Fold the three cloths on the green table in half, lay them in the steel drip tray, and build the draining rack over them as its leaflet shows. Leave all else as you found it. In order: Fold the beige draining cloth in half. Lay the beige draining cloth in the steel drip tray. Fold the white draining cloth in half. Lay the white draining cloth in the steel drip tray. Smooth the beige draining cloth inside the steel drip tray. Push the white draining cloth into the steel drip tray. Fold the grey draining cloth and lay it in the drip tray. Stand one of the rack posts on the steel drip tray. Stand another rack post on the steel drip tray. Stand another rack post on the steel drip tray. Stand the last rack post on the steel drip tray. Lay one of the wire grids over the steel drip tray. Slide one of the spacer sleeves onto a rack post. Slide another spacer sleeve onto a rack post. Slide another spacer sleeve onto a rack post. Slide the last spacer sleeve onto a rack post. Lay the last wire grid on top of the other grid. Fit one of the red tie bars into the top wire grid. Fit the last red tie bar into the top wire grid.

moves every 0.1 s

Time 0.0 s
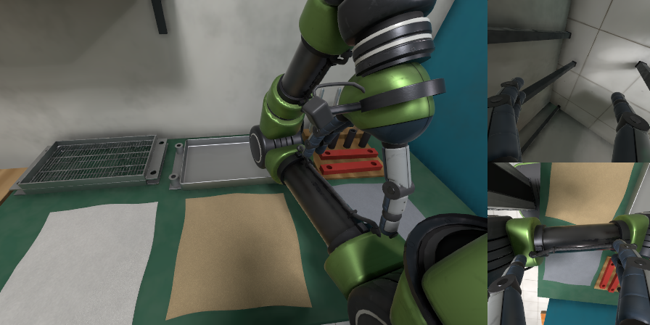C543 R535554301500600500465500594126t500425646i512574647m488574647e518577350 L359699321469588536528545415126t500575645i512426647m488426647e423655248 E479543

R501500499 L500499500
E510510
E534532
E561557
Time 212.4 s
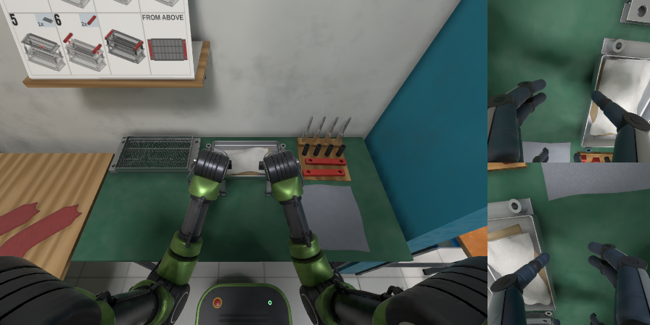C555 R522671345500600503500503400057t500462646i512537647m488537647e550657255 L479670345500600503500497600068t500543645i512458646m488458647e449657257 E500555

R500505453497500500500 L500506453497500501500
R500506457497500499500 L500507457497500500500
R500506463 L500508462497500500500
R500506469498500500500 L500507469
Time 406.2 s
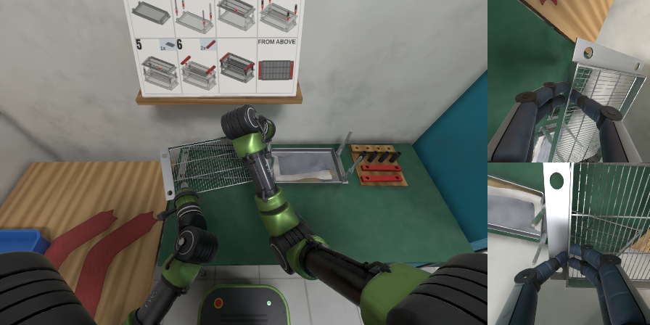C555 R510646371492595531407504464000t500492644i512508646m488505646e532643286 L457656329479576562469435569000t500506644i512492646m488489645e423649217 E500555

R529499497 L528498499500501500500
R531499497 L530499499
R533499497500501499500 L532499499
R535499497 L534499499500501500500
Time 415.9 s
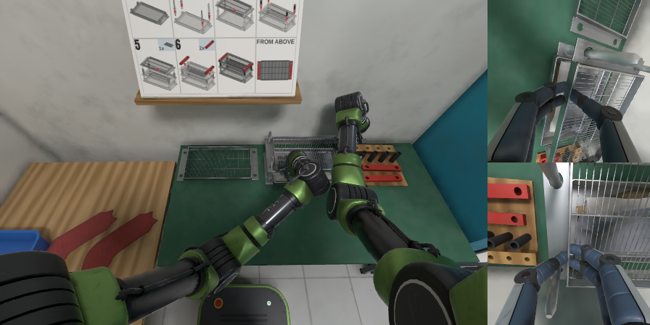C555 R604675395500600500401500486000t500492645i512508646m488505646e568629309 L542675365495593537486463592000t500507644i512492646m488489645e481643274 E500555

R499505499 L499506499
R499505498 L499506499
R499505498 L499505498
R499505498 L499505498
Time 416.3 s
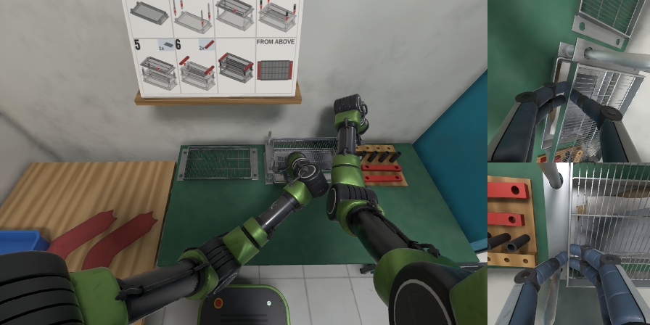C555 R604677395500600500401500486000t500492645i512508646m488505646e568629308 L542678365494593537486463592000t500507644i512492646m488489645e481643274 E500555

R499505498 L500505498
R499505499 L499505499
R499505499 L499505499
R499505499 L499505499
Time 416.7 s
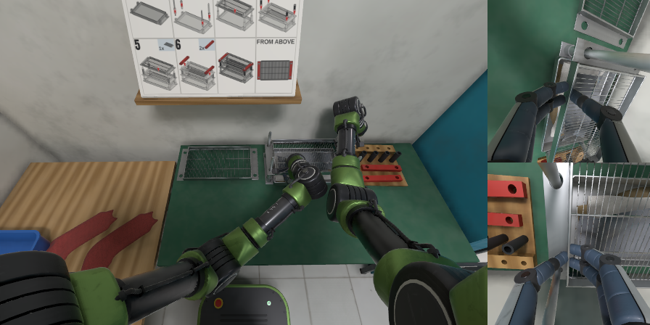C555 R604679395500600500401500486000t500492645i512508646m488505646e568629308 L542680365494593537486463592000t500507644i512492646m488489645e480643274 E500555

R499504498 L499505499
R499503498 L499503499
hold
R499498499 L499498499
hold
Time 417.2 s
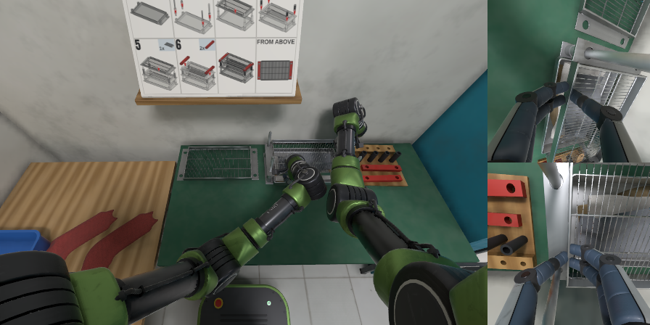C555 R604680396500600500401500486000t500492645i512508646m488505646e568630308 L542681365495593537486463592000t500507644i512492646m488489645e481643274 E500555

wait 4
R499499498t500512494i500487494m500493497 L499499499t500489494i500509496m500511495
Rt500502499i500498499m500499499 Lt500498499i500502499m500502499
Rt500499500i500501500m500501500 Lt500501500i500499500m500499500
Rt500498500i500502500m500503500 L499499499500500500500t500502500i500497500m500498500
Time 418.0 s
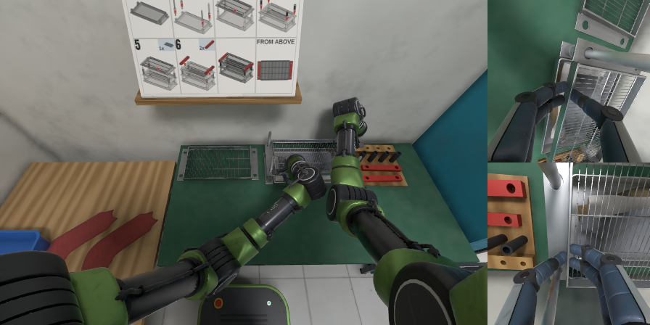C555 R604680395500600500401500486000t500491645i512508646m488506646e568630308 L542681365495593537486463592001t500508645i512492646m488488645e480643274 E500555

Rt500497500i500503500m500504500 Lt500503500i500496500m500497500
Rt500494500i500506500m500508500 Lt500508500i500493500m500493500
Rt500489500i500511500m500511500 Lt500511500i500492500m500491500
Rt500488500i500512500 Lt500509501i500494501m500494501
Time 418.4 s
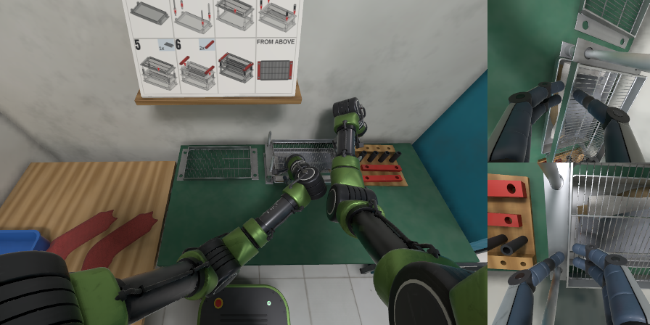C555 R604680395500600500401500486011t500485645i512514646m488513646e568630308 L542681365494593537486463592014t500515645i512485646m488482645e480643274 E500555

Rt500489500i500511500 Li500496501m500499501
Rt500492500
Rt500498500i500502500
Rt500509498i500493499m500495499
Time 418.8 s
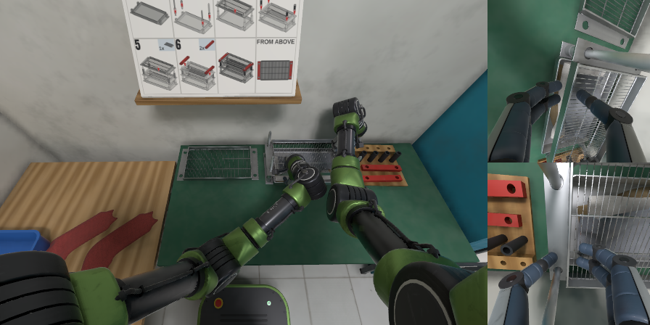C555 R604680395500600500401500486029t500475645i512523646m488518646e568630308 L542681365494593537486463592022t500520646i512482647m488481646e480643274 E500555

Rt500518495i500486497m500488497
Rt500524491i500481494m500483494
Rt500517493m500487495
Rt500490505i500507503m500510503
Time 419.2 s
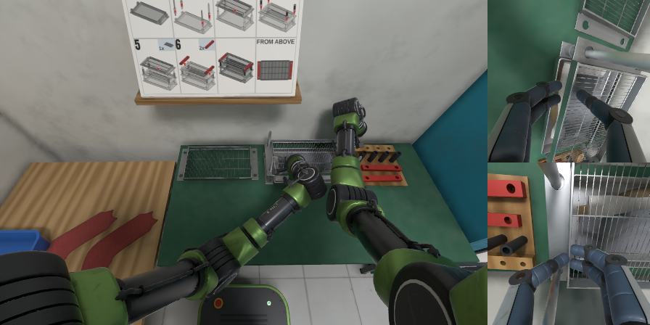C555 R604680395500600500401500486000t500492640i512510643m488507643e568630308 L542681365494593537486463592022t500520646i512482647m488481646e480643274 E500555

Rt500484507i500511504m500514504
Rt500483507i500512505m500516505
Rt500493502i500505502m500506502
Ri500501500m500501500
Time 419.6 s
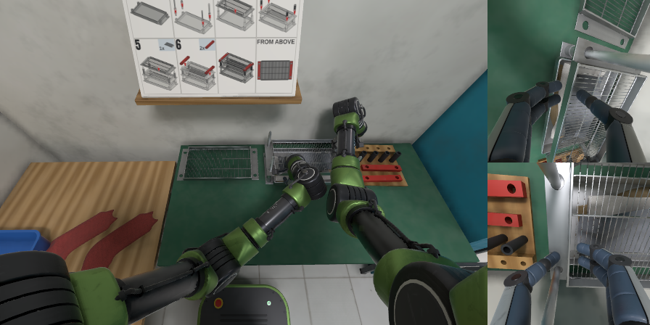C555 R604680395500600500401500486025t500478646i512520647m488520647e568630308 L542681365494593537486463592022t500520646i512482647m488481646e481643274 E500555

R499500499i500499499m500498499
Rt500501500m500498499
Ri500499500
Rt500501500
Rt500498500i500503500m500503500
R499495499t500496500i500504500m500504500 L499496498
R499490499 L499492498
R499484499 L500488497
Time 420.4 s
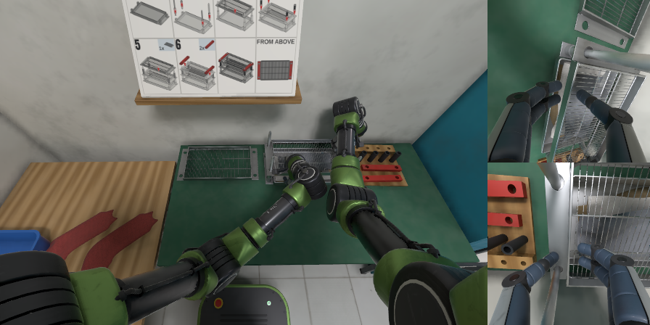C555 R604679395500600500401500486029t500476646i512522647m488522646e568630308 L542680365494593537486463592022t500520646i512482647m488481646e480643274 E500555

R499479499t500500499 L499485496
R499476499t500501500 L499484495
R499475499t500501500 L497484494
R499472499 L495484491
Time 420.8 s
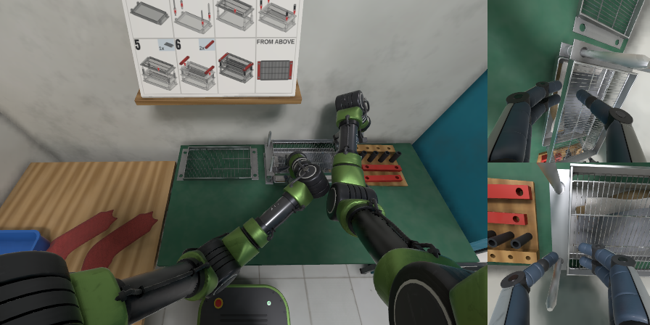C555 R604673395500600500401500486030t500476645i512523647m488523646e568629309 L542676364495593537486463592022t500520646i512482647m488481646e480643273 E500555

R499470499499499499500 L491485488
R500466499 L486485485
R500464498499499499500 L481485482
R501466498500500500500 L477486482
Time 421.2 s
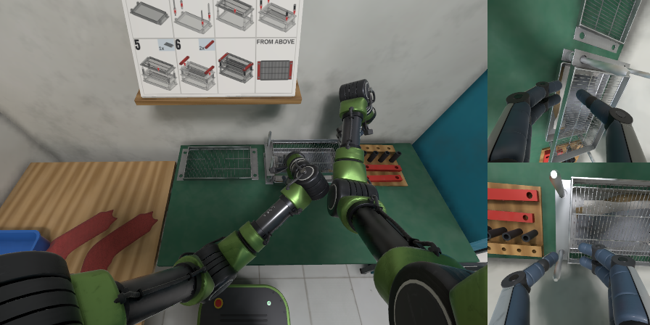C555 R604661395501600499401501485030t500476646i512523647m488523646e568627311 L538670359495593537486463592022t500520646i512482647m488481646e477645270 E500555

R502470497501502502500 L475488482
R504476496504506505500 L473491486
R507482494508510509500 L472493489
R511486492513514514500 L471494493
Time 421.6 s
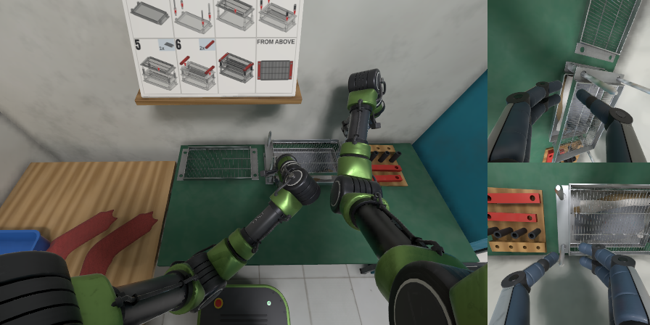C555 R605653395496600504400496491030t500476646i512523647m488523646e570626312 L530667355495593537486463592022t500520646i512482647m488481646e471649266 E500555

R514488490516518518500 L469495495
R517489488519523522500 L467495497
R518490487521527525500 L465496498
R519493486523530528500 L464496499
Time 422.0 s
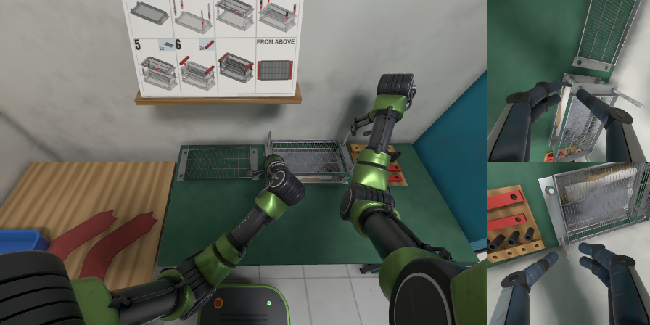C555 R610649392477593528405473512030t500476646i512523647m488523646e578629306 L519665353495593537486463592022t500520646i512482647m488481646e464652263 E500555

R519494486524532530500 L462496501
R518497487523533531500 L461496502
R516499488522534532500 L460496503
R515501488520533532500 L459497504
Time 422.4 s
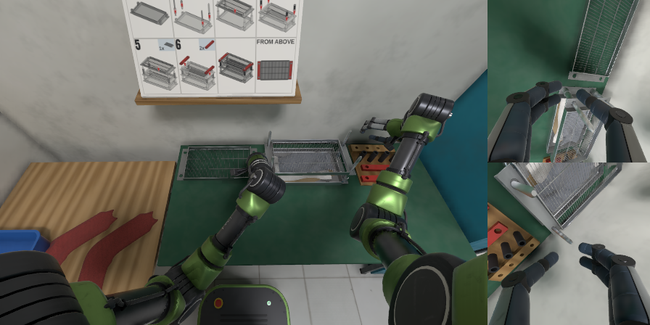C555 R616648389465570562430436532030t500476646i512523647m488523646e584636294 L506664354495593537486463592022t500520646i512482647m488481646e458653259 E500555

R513502488517532532500 L459498504501499500500
R513503489514531531500 L459497505
R513504490512530531500 L460498505
R512506491509528530500 L460498506
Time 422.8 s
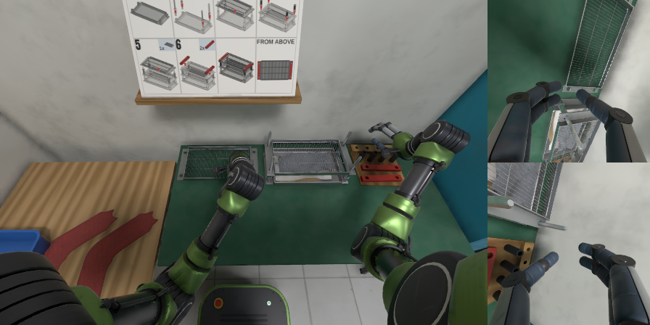C555 R621648386472544585472411537030t500476646i512523647m488523646e584643283 L493663356495593537485462591022t500520646i512482647m488481646e452655256 E500555

R511506491507526530500 L461499506
R509506493505525530500 L462498506
R508506494504524531500 L463498506
R506506496503522531500 L465498507
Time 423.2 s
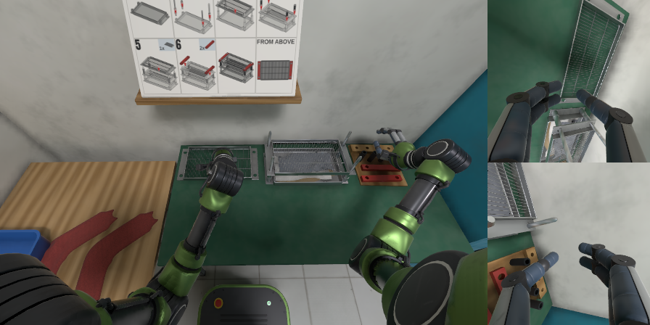C555 R625650385484531594511406533030t500476646i512523647m488523646e582646276 L481663358495593537485462591022t500520646i512482647m488481646e448655253 E500555

R505506498502521532500 L466499507
R504505499501519532500 L466499507
R503506500500519532500 L467499508
R502506500499517531500 L468499508
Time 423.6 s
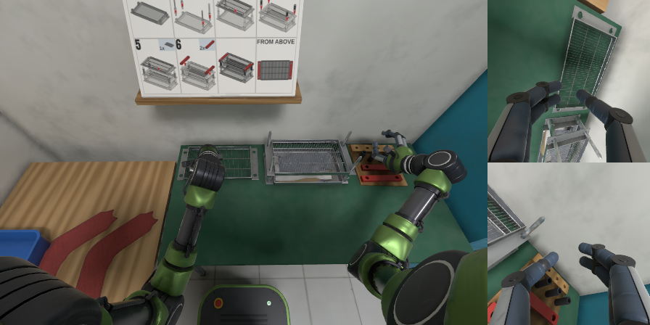C555 R628652384498526597556420522030t500476646i512523647m488523646e581647274 L469663362495593537485462592022t500520646i512482647m488481646e447655252 E500555

R502506500499517531500 L470499509
R502506500499516530500 L471499509
R502506500499515529500 L472499509
R501506500500514528500 L474499509
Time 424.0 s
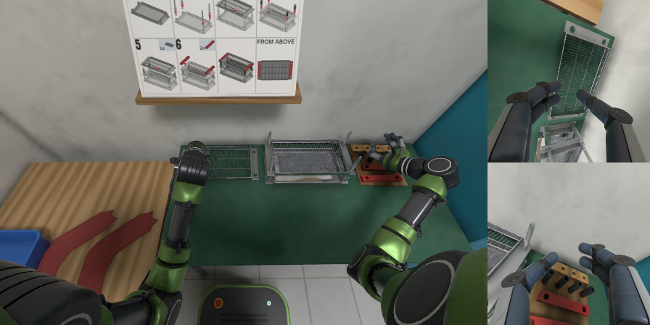C555 R629655385507529595584446510030t500476646i512523647m488523646e581648272 L459663365495593537485462591022t500520646i512482647m488481646e446655252 E500555

R501506500500513527500 L475499508
R500506499500513525500 L477499508
R500506500499512523500 L479499507
R500505500499511521500 L481499506
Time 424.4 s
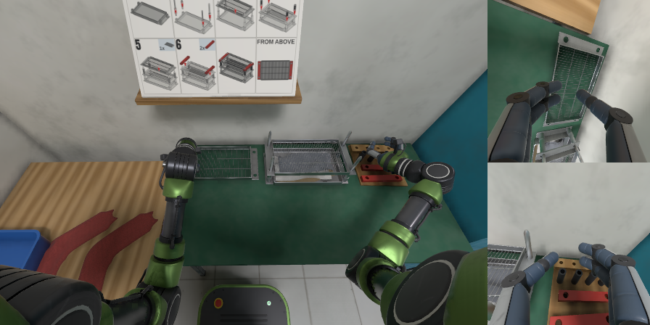C555 R630658385513533594596474496030t500476646i512523647m488523646e580649271 L451663368495593537485462591022t500520646i512482647m488481646e445655254 E500555

R499504500500510519500 L483499506
R499504500500509517500 L485499505
R499504500500508515500 L487499505
R499502499500505511500
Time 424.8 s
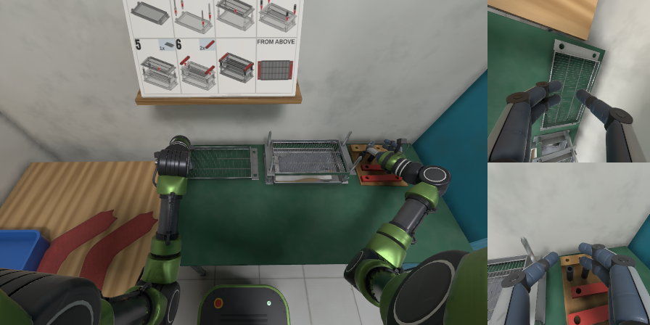C555 R630659385516537592599495485030t500476646i512523647m488523646e579649270 L446663370494593537485462591022t500520646i512482647m488481646e445655256 E500555

R499501499500503506500 L495499501
hold
hold
hold
L499501499
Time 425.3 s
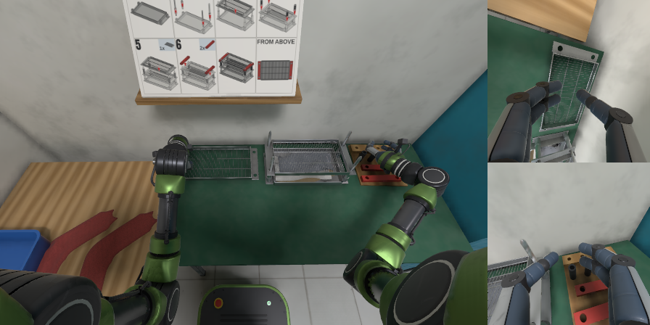C555 R630660385516538591598500483030t500476646i512523647m488523646e578649270 L445663371494593537485462591022t500520646i512482647m488481646e445655256 E500555

R499504499e500505501 L499506499e500506501
R499512499e500513501 L499513499e500513501
R499521499e500521500 L500521499e500521501
R500528499e500525500 L500529499e500525500
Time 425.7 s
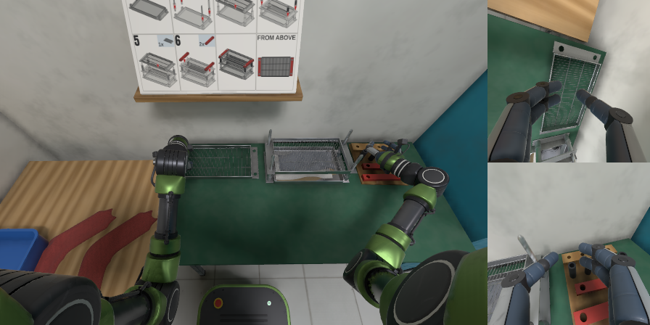C556 R631663382516538591598500483030t500476646i512523647m488523646e579652267 L447666368495593537485462591022t500520646i512482647m488481646e446658253 E500555

R500531499e500527500 L500532499e500527499
R500529499e500527500 L499530499e500527500
R499526499e500527500 L499527499e500527501
R499525499e500527501 L499526499e500527501
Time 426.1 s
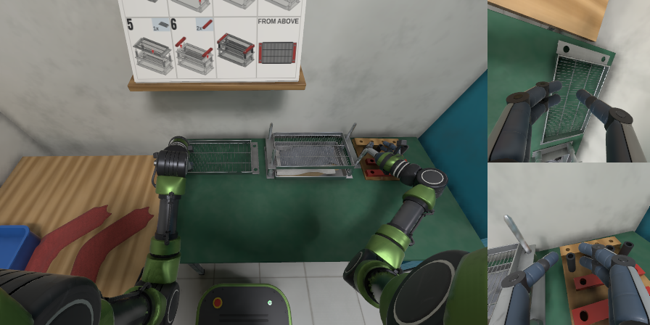C555 R631665383517538591598500482030t500476646i512523647m488523646e579652268 L447667370495593537486462592022t500520646i512482647m488481646e445658254 E500555

R499526499e500527501 L499527499e500527501
R499525499e500527501 L499526499e500527502
R499526499e500527501 L499526499e500527501
R499524499e500527501 L499525499e500527502
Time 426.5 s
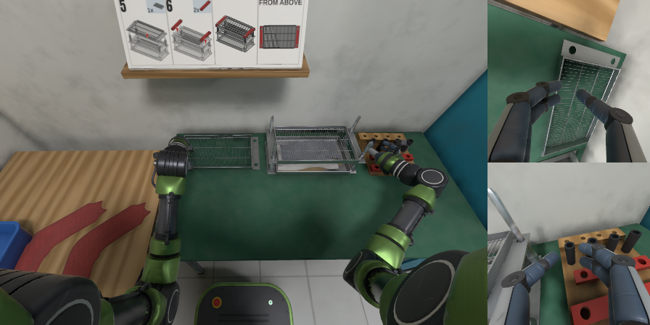C555 R633668381517538591598500482030t500476646i512523647m488523646e580656266 L448671368495593537486462592022t500520646i512482647m488481646e447662253 E500555

R499520499e501527501 L499521499e500527504
R500512499e501520501 L500513499e500520504
R500505499
hold
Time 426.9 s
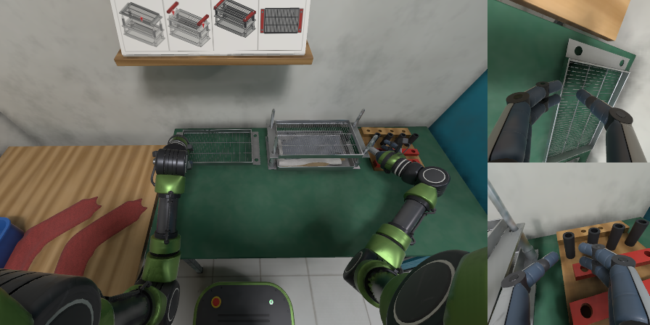C555 R630660383517538591598500482030t500476646i512523647m488523646e578650268 L445663369495593537486462591022t500520646i512482647m488481646e444656255 E500555

R499500499 L499500499
hold
hold
R499500501
R500501502
